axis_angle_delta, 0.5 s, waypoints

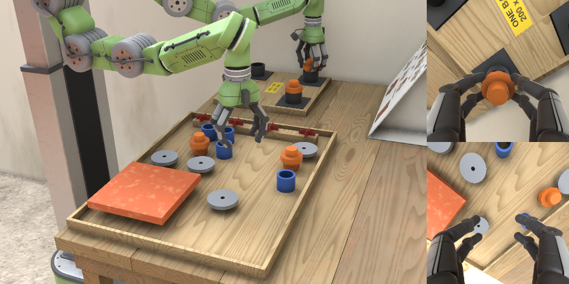R 617 -276 953, 1 0 -100, 72 69 1, 61, tips 19 -38 147, 18 38 147, -18 38 147, -18 -38 147. L 593 470 880, 0 0 -100, -79 61 0, 42, tips 19 29 146, 18 -29 146, -18 -28 146, -18 29 146. Base. Camera 1041 -1303 1515, -39 80 -46, 91 41 -5

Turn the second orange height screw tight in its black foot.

right position: 0.0 0.0 0.0; gripper: 6.1; index: 0.0 0.1 0.0; middle: 0.0 0.0 0.0; ring: 0.0 0.0 0.0
left position: 0.1 0.1 -0.1; rotation: 0.00 0.00 -1.00 59.5; gripper: 2.7; thumb: 0.0 -1.0 -0.2; index: 0.0 1.4 -0.3; middle: 0.0 1.4 -0.4; ring: 0.0 -1.5 -0.4
base: 0.0 0.0 0.0
